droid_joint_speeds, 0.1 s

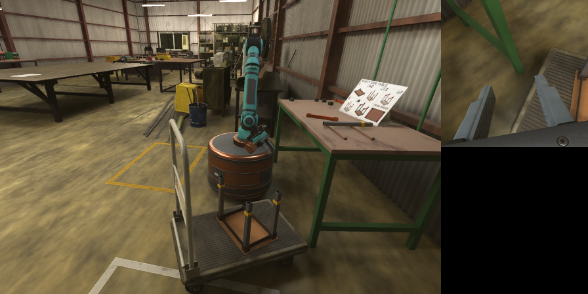R joints 98 11 136 81 44 49, 137 -580 631, 64 -39 -66, -56 -83 -4, 47. Base. Camera -163 -1858 1214, -1 91 -40, 100 1 1

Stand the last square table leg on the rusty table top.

[-0.43, -0.28, 0.00, -0.24, -0.20, 0.57, 0.57, 0.000, 0.000, 0.00]
